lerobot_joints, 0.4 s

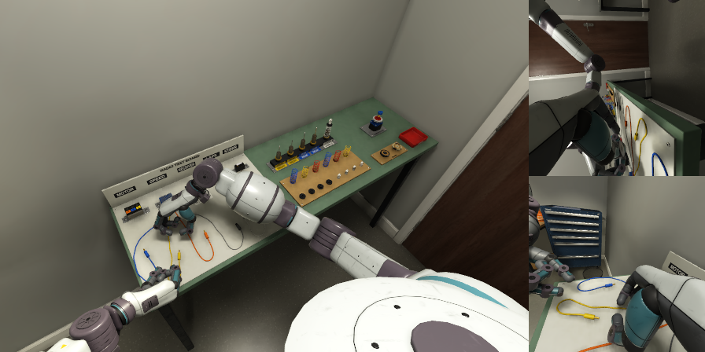R joints 70 16 -40 82 71 -79 -11, 737 76 864, -35 21 -91, 52 85 0, 8, tips 24 38 133, 26 79 135, 8 54 93. L joints 107 70 -113 121 2 9 -4, 621 154 895, 78 -37 -50, 39 92 -6, 9, tips 21 -37 153, 23 -78 155, 8 -54 93. Torso joints 455. Base. Camera 180 145 1769, 52 -39 -76, -55 -83 5
{"right_j1.pos": 70.3, "right_j2.pos": 15.6, "right_j3.pos": -39.5, "right_j4.pos": 81.9, "right_j5.pos": 71.1, "right_j6.pos": -79.4, "right_j7.pos": -11.3, "right_grip.pos": 7, "right_thumb_x.pos": 24.1, "right_thumb_y.pos": 37.7, "right_thumb_z.pos": 133.3, "right_index_x.pos": 26.2, "right_index_y.pos": 78.9, "right_index_z.pos": 135.2, "right_middle_x.pos": 8.4, "right_middle_y.pos": 54.0, "right_middle_z.pos": 92.8, "left_j1.pos": 106.8, "left_j2.pos": 70.2, "left_j3.pos": -113.2, "left_j4.pos": 121.4, "left_j5.pos": 2.4, "left_j6.pos": 9.0, "left_j7.pos": -4.3, "left_grip.pos": 7, "left_thumb_x.pos": 21.5, "left_thumb_y.pos": -37.2, "left_thumb_z.pos": 153.1, "left_index_x.pos": 23.3, "left_index_y.pos": -78.1, "left_index_z.pos": 155.2, "left_middle_x.pos": 8.5, "left_middle_y.pos": -54.4, "left_middle_z.pos": 92.9, "t1.pos": 454.7, "forward.pos": 0.0, "left.pos": 0.0, "turn_left.pos": 0.0}

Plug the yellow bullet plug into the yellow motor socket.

{"right_j1.pos": 67.3, "right_j2.pos": 15.9, "right_j3.pos": -39.9, "right_j4.pos": 85.2, "right_j5.pos": 70.5, "right_j6.pos": -78.6, "right_j7.pos": -9.3, "right_grip.pos": 7, "right_thumb_x.pos": 24.2, "right_thumb_y.pos": 37.9, "right_thumb_z.pos": 133.6, "right_index_x.pos": 25.6, "right_index_y.pos": 78.5, "right_index_z.pos": 135.7, "right_middle_x.pos": 8.9, "right_middle_y.pos": 54.2, "right_middle_z.pos": 92.5, "left_j1.pos": 102.3, "left_j2.pos": 69.3, "left_j3.pos": -110.0, "left_j4.pos": 121.1, "left_j5.pos": 3.0, "left_j6.pos": 8.0, "left_j7.pos": -6.3, "left_grip.pos": 7, "left_thumb_x.pos": 21.1, "left_thumb_y.pos": -37.2, "left_thumb_z.pos": 153.0, "left_index_x.pos": 23.0, "left_index_y.pos": -78.6, "left_index_z.pos": 154.8, "left_middle_x.pos": 8.5, "left_middle_y.pos": -54.5, "left_middle_z.pos": 93.1, "t1.pos": 454.6, "forward.pos": 0.0, "left.pos": 0.1, "turn_left.pos": 0.0}
